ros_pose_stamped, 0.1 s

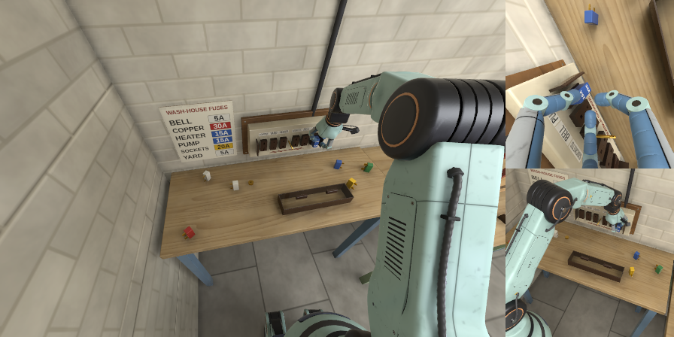R 648 -115 1033, 38 -8 -92, -60 74 -31, 26, tips 0 -24 146, 13 9 142, -20 12 146. Base. Head -3 48. Camera 51 207 1535, 66 -3 -75, -4 -100 0
pose: {position: {x: 0.6483, y: -0.1150, z: 1.0326}, orientation: {x: -0.346, y: 0.917, z: -0.106, w: 0.169}}
gripper: {position: 0.0259}
thumb: {thumb_x: 0.0000, thumb_y: -0.0235, thumb_z: 0.1456}
index: {index_x: 0.0135, index_y: 0.0087, index_z: 0.1425}
middle: {middle_x: -0.0196, middle_y: 0.0125, middle_z: 0.1458}
base: {forward: 0.0000, left: 0.0000, turn_left: 0.000}
head: {pan: -0.044, tilt: 0.842}

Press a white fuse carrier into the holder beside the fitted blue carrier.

pose: {position: {x: 0.6198, y: -0.0932, z: 1.0324}, orientation: {x: -0.326, y: 0.928, z: -0.075, w: 0.163}}
gripper: {position: 0.0436}
thumb: {thumb_x: 0.0000, thumb_y: -0.0296, thumb_z: 0.1461}
index: {index_x: 0.0255, index_y: 0.0147, index_z: 0.1465}
middle: {middle_x: -0.0260, middle_y: 0.0155, middle_z: 0.1468}
base: {forward: 0.0000, left: 0.0001, turn_left: 0.000}
